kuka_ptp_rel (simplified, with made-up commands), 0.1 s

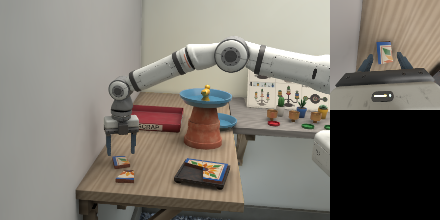R joints 19 74 43 -4 61 62, 765 -252 49, 1 -7 -100, -98 -20 1, 70. Torso joints 524. Camera 730 1121 597, -8 -96 -28, -100 7 3

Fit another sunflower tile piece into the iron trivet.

PTP_REL {A1 0.03, A2 0.15, A3 -0.20, A4 0.01, A5 0.05, A6 -0.04}
